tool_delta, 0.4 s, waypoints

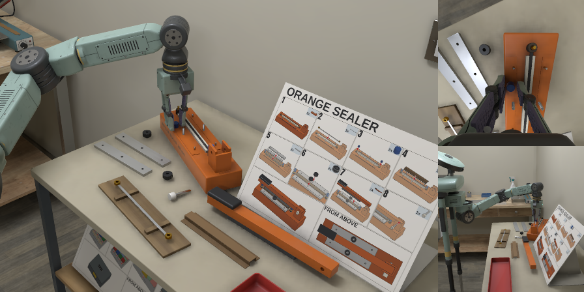R -91 712 1251, 0 100 0, 91 0 41, 23. Base. Camera 1630, 2 53 85, 100 -3 0

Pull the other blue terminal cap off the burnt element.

R476505469500500500500 B500500500
